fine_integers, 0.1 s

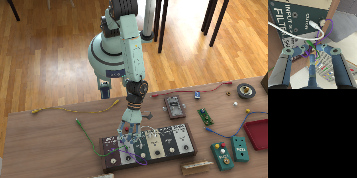R 557 -21 123, 63 -28 -72, 66 -29 69, 27, tips 0 -21 147, 19 11 147, -19 11 147. Base. Camera 1058 -99 1199, -58 12 -80, 18 98 1
55749,-2064,12263,20495,13368,5391,2664,0,-2123,14700,1854,1052,14679,-1856,1068,14666,0,0,0

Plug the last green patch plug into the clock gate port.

54931,-1700,13560,20514,13371,5358,2622,0,-2163,14706,1899,1012,14725,-1816,1055,14652,1,-2,0
